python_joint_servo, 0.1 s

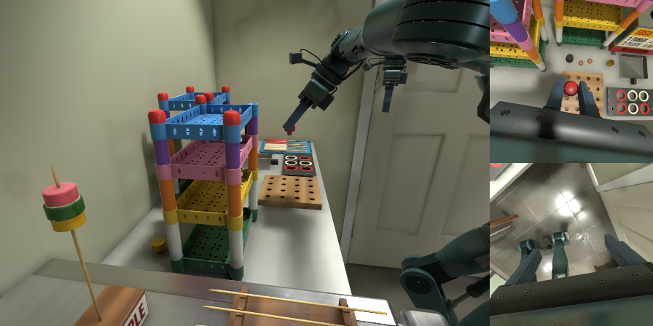R joints 111 72 -96 126 -76 98 -126, 347 -288 233, 0 0 -100, 0 -100 0, 110. L joints 105 35 -100 104 -113 80 82, 555 139 236, 56 10 -82, 17 -99 0, 24. Torso joints 340. Base. Camera 348 751 379, 45 -82 -36, -88 -48 -2
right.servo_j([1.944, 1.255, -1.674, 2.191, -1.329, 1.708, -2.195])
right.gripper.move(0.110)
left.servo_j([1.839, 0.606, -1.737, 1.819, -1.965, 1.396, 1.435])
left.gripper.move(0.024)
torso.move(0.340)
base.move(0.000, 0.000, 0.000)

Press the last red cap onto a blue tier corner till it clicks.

right.servo_j([1.945, 1.254, -1.673, 2.190, -1.328, 1.709, -2.195])
left.servo_j([1.900, 0.701, -1.696, 1.796, -1.890, 1.419, 1.293])
left.gripper.move(0.000)
